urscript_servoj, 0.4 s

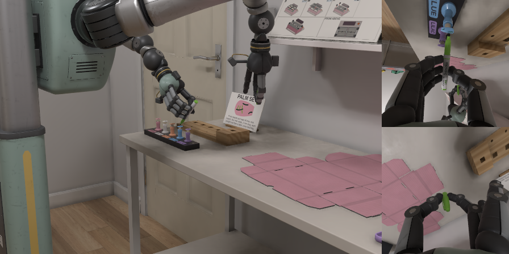R joints 114 38 -114 96 -73 17 88, 574 -211 182, 6 9 -99, 49 86 10, 5, tips 0 -12 144, 23 89 140, 0 10 145, -23 78 145. L joints 94 49 -114 124 -24 0 -13, 456 4 123, 12 -73 -67, 99 16 0, 6, tips 0 13 144, 23 -11 146, 0 -11 146, -23 -11 146. Torso joints 688. Base. Camera -445 -1340 448, 55 80 -23, 83 -56 -1
servoj([1.9890, 0.6673, -1.9890, 1.6831, -1.2742, 0.3042, 1.5280]) # right
rq_move(245) # right
set_thumb([0.000, -0.012, 0.144]) # right
set_index([0.023, 0.089, 0.140]) # right
set_middle([0.000, 0.010, 0.145]) # right
set_ring([-0.023, 0.078, 0.145]) # right
servoj([1.6394, 0.8583, -1.9864, 2.1559, -0.4142, 0.0021, -0.2224]) # left
rq_move(243) # left
set_thumb([0.000, 0.013, 0.144]) # left
set_index([0.023, -0.011, 0.146]) # left
set_middle([0.000, -0.011, 0.146]) # left
set_ring([-0.023, -0.011, 0.146]) # left
set_torso([0.688])
set_base([0.000, 0.000, 0.0000])

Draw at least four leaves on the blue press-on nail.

rq_move(255) # right
set_thumb([0.000, 0.017, 0.126]) # right
set_index([0.023, 0.090, 0.139]) # right
set_middle([0.000, -0.036, 0.107]) # right
servoj([1.6251, 0.8437, -1.9863, 2.1440, -0.4071, -0.0063, -0.2277]) # left
rq_move(255) # left
set_thumb([0.000, -0.017, 0.127]) # left
set_index([0.023, 0.007, 0.137]) # left
set_middle([0.000, 0.009, 0.136]) # left
set_ring([-0.023, 0.010, 0.135]) # left
set_base([0.000, 0.000, 0.0001])
